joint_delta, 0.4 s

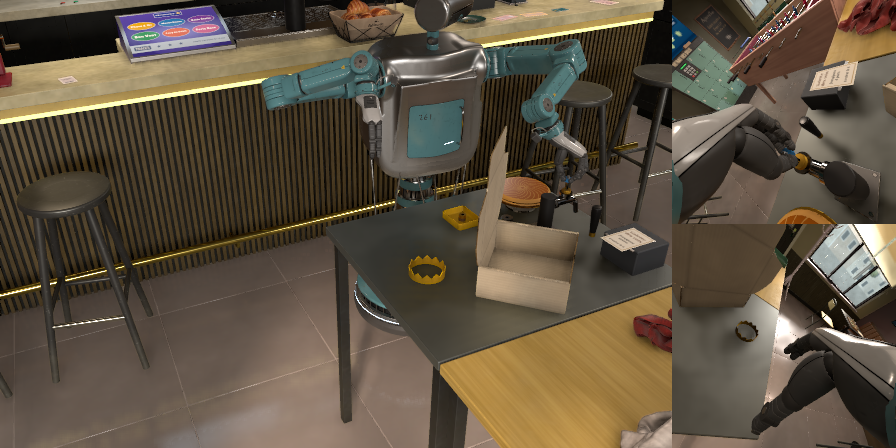R joints 113 78 -73 135 77 -96 67, 425 -330 270, 0 0 -100, 97 -26 0, 96, tips 15 -12 123, 21 106 124, 4 106 125. L joints 118 19 -116 82 76 -90 118, 612 189 158, 0 0 -100, -54 -84 -1, 8, tips 15 -36 123, 23 -55 123, 5 -63 125. Torso joints 244. Base. Camera 1997 -937 997, -83 26 -50, 31 95 -3

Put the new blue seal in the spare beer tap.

R500499500499500499500500 L487500496501491508508492t503472487i498510495m500518492 B500500500
